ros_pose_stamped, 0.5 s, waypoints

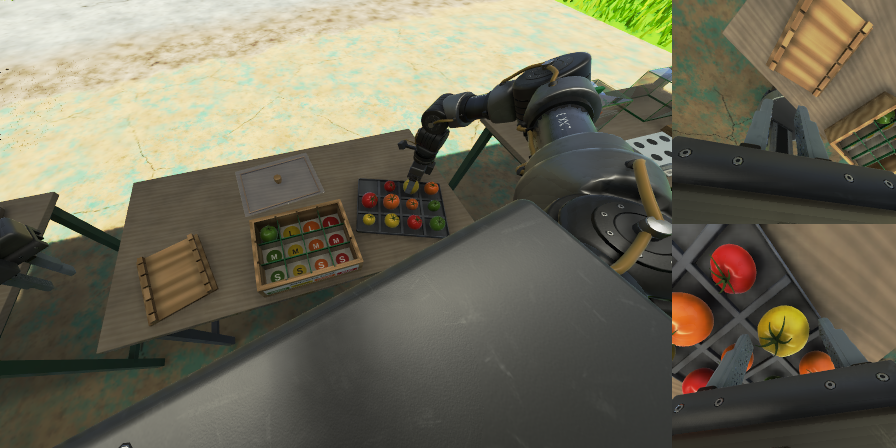R 481 -554 54, 0 0 -100, 55 -83 0, 76. L 461 370 307, 0 0 -100, 40 -92 0, 26. Base. Head -28 59. Camera 110 -31 712, 45 -23 -86, -46 -89 0
right_pose: {position: {x: 0.4809, y: -0.5540, z: 0.0541}, orientation: {x: -0.957, y: -0.290, z: 0.002, w: 0.001}}
right_gripper: {position: 0.0765}
left_pose: {position: {x: 0.4606, y: 0.3698, z: 0.3075}, orientation: {x: -0.979, y: -0.202, z: 0.000, w: 0.001}}
left_gripper: {position: 0.0264}
base: {forward: 0.0000, left: 0.0000, turn_left: 0.000}
head: {pan: -0.481, tilt: 1.038}

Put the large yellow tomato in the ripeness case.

right_pose: {position: {x: 0.4803, y: -0.5533, z: 0.0479}, orientation: {x: -0.957, y: -0.290, z: -0.001, w: -0.003}}
right_gripper: {position: 0.0535}
left_pose: {position: {x: 0.4605, y: 0.3701, z: 0.3074}, orientation: {x: -0.979, y: -0.203, z: 0.000, w: 0.001}}
